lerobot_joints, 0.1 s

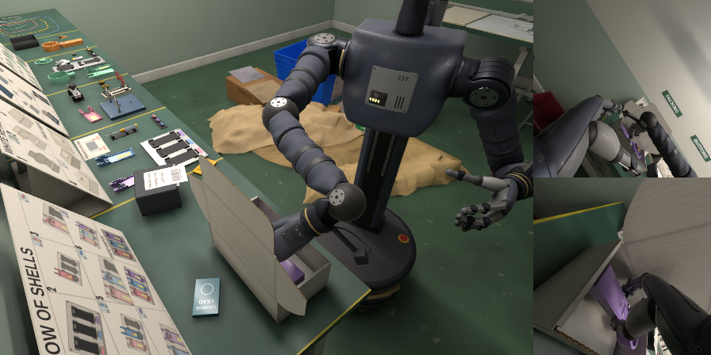R joints 82 0 -86 54 36 -105 59, 658 -94 63, -20 -51 -84, 92 -38 1, 39, tips 16 22 124, 23 76 125, 7 76 125, -10 43 56, -22 42 51. L joints -17 28 25 138 83 -40 61, 428 220 204, 34 -94 9, -94 -34 4, 96, tips 15 12 123, 21 -106 124, 4 -106 125, -13 -107 122, -28 -104 102. Torso joints 590. Base. Camera 1034 118 670, -65 -38 -66, -49 87 -2
{"right_j1.pos": 82.1, "right_j2.pos": 0.1, "right_j3.pos": -86.4, "right_j4.pos": 54.2, "right_j5.pos": 35.5, "right_j6.pos": -105.1, "right_j7.pos": 59.5, "right_grip.pos": 40, "right_thumb_x.pos": 16.0, "right_thumb_y.pos": 21.9, "right_thumb_z.pos": 124.0, "right_index_x.pos": 23.0, "right_index_y.pos": 75.6, "right_index_z.pos": 125.4, "right_middle_x.pos": 6.6, "right_middle_y.pos": 75.7, "right_middle_z.pos": 125.1, "right_ring_x.pos": -10.0, "right_ring_y.pos": 42.7, "right_ring_z.pos": 55.6, "right_little_x.pos": -21.8, "right_little_y.pos": 41.6, "right_little_z.pos": 50.6, "left_j1.pos": -17.2, "left_j2.pos": 28.0, "left_j3.pos": 24.6, "left_j4.pos": 138.3, "left_j5.pos": 82.5, "left_j6.pos": -40.3, "left_j7.pos": 61.5, "left_grip.pos": 100, "left_thumb_x.pos": 15.0, "left_thumb_y.pos": 12.0, "left_thumb_z.pos": 123.1, "left_index_x.pos": 21.1, "left_index_y.pos": -105.6, "left_index_z.pos": 124.2, "left_middle_x.pos": 4.0, "left_middle_y.pos": -106.2, "left_middle_z.pos": 125.3, "left_ring_x.pos": -12.6, "left_ring_y.pos": -106.9, "left_ring_z.pos": 121.5, "left_little_x.pos": -28.1, "left_little_y.pos": -104.4, "left_little_z.pos": 102.2, "t1.pos": 589.9, "forward.pos": 0.0, "left.pos": 0.0, "turn_left.pos": 0.0}

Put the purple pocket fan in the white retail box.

{"right_j1.pos": 79.8, "right_j2.pos": -0.3, "right_j3.pos": -87.0, "right_j4.pos": 53.2, "right_j5.pos": 34.3, "right_j6.pos": -103.5, "right_j7.pos": 60.5, "right_grip.pos": 25, "right_thumb_x.pos": 18.3, "right_thumb_y.pos": 53.9, "right_thumb_z.pos": 113.0, "right_index_x.pos": 21.6, "right_index_y.pos": 58.1, "right_index_z.pos": 121.4, "right_middle_x.pos": 5.8, "right_middle_y.pos": 57.9, "right_middle_z.pos": 119.1, "right_ring_x.pos": -10.5, "right_ring_y.pos": 42.2, "right_ring_z.pos": 56.0, "right_little_x.pos": -21.2, "right_little_y.pos": 40.9, "right_little_z.pos": 51.3, "left_j1.pos": -17.3, "left_j2.pos": 27.9, "left_j3.pos": 24.7, "left_j4.pos": 138.4, "left_j5.pos": 82.6, "left_j6.pos": -40.2, "left_j7.pos": 61.4, "left_grip.pos": 100, "left_thumb_x.pos": 15.0, "left_thumb_y.pos": 12.0, "left_thumb_z.pos": 123.1, "left_index_x.pos": 21.1, "left_index_y.pos": -105.6, "left_index_z.pos": 124.2, "left_middle_x.pos": 4.0, "left_middle_y.pos": -106.2, "left_middle_z.pos": 125.3, "left_ring_x.pos": -12.6, "left_ring_y.pos": -106.9, "left_ring_z.pos": 121.5, "left_little_x.pos": -28.2, "left_little_y.pos": -104.4, "left_little_z.pos": 102.2, "t1.pos": 590.0, "forward.pos": 0.0, "left.pos": 0.0, "turn_left.pos": 0.0}
